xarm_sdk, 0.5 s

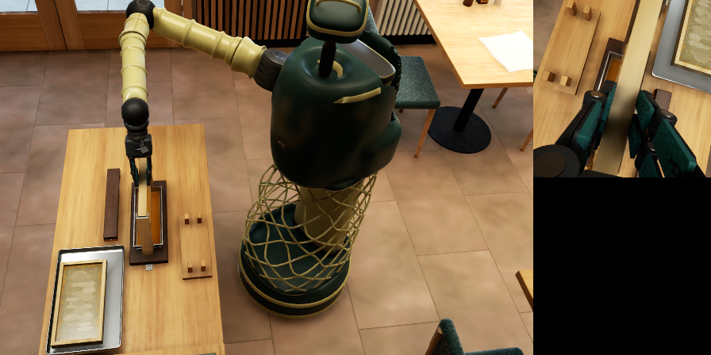R 665 -163 246, 20 35 -92, 86 -50 0, 26. Base. Camera 1121 913 1622, -44 -47 -77, -78 62 7
arm.set_servo_cartesian([664.7, -162.9, 245.9, -179.8, -23.5, 59.6])
arm.set_gripper_position(196)
base.move(0.0, 0.0, 0.0)

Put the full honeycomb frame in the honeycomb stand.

arm.set_servo_cartesian([664.4, -163.8, 242.9, -179.8, -23.5, 59.6])
arm.set_gripper_position(273)
